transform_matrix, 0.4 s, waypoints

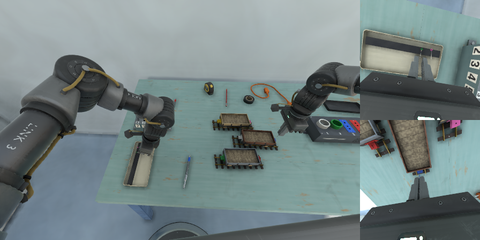R 479 -504 920, 0 -1 -100, 98 -19 0, 1. L 493 121 857, 8 39 -92, 98 -20 0, 9. Base. Head -6 50. Camera 127 -9 1486, 64 -7 -76, -11 -99 0
right matrix: 0.193 0.981 -0.003 0.479 0.981 -0.193 -0.012 -0.504 -0.013 -0.001 -1.000 0.920; gripper: 0.001
left matrix: 0.187 0.979 0.082 0.493 0.897 -0.204 0.391 0.121 0.400 0.001 -0.916 0.857; gripper: 0.009
base: 0.000 0.000 0.000
head: -0.109 0.870

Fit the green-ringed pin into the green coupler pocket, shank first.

right matrix: 0.193 0.981 -0.003 0.479 0.981 -0.193 -0.008 -0.504 -0.008 -0.001 -1.000 0.906; gripper: 0.004
left matrix: 0.179 0.981 0.079 0.496 0.899 -0.196 0.392 0.130 0.400 0.001 -0.916 0.846; gripper: 0.010
